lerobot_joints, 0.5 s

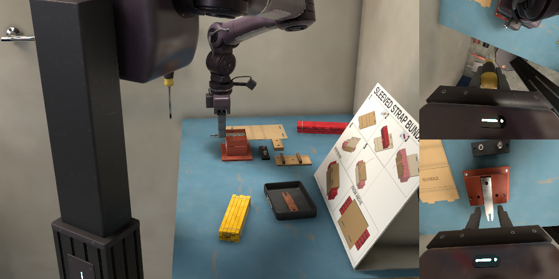R joints 75 6 -107 76 -68 -10 36, 441 17 74, 0 0 -100, -83 -56 0, 38. L joints 116 43 -118 126 -71 9 131, 379 158 268, 0 0 -100, -64 -77 0, 29. Torso joints 910. Base. Camera -843 -795 707, 76 51 -40, 55 -84 -2
{"right_j1.pos": 74.9, "right_j2.pos": 6.1, "right_j3.pos": -107.2, "right_j4.pos": 76.2, "right_j5.pos": -68.0, "right_j6.pos": -10.4, "right_j7.pos": 36.3, "right_grip.pos": 35, "left_j1.pos": 115.6, "left_j2.pos": 42.6, "left_j3.pos": -118.4, "left_j4.pos": 126.3, "left_j5.pos": -70.6, "left_j6.pos": 8.7, "left_j7.pos": 131.0, "left_grip.pos": 26, "t1.pos": 910.1, "forward.pos": 0.0, "left.pos": 0.0, "turn_left.pos": 0.0}

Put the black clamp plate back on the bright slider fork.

{"right_j1.pos": 83.6, "right_j2.pos": 11.6, "right_j3.pos": -110.8, "right_j4.pos": 83.1, "right_j5.pos": -67.1, "right_j6.pos": -3.8, "right_j7.pos": 10.3, "right_grip.pos": 35, "left_j1.pos": 115.6, "left_j2.pos": 42.5, "left_j3.pos": -118.4, "left_j4.pos": 126.2, "left_j5.pos": -70.6, "left_j6.pos": 8.8, "left_j7.pos": 131.0, "left_grip.pos": 0, "t1.pos": 909.8, "forward.pos": 0.1, "left.pos": 0.0, "turn_left.pos": 0.0}
